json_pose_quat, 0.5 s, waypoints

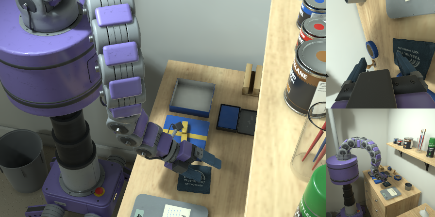R 545 -181 69, 82 9 -57, -56 -7 -82, 87. Camera 604 -936 1212, -16 63 -76, 97 25 0
{"arm": {"position": [0.545, -0.181, 0.069], "rotation": [0.346, -0.663, 0.586, -0.311], "gripper": 0.087}}

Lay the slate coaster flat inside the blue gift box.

{"arm": {"position": [0.541, -0.181, 0.051], "rotation": [0.346, -0.661, 0.588, -0.312], "gripper": 0.089}}
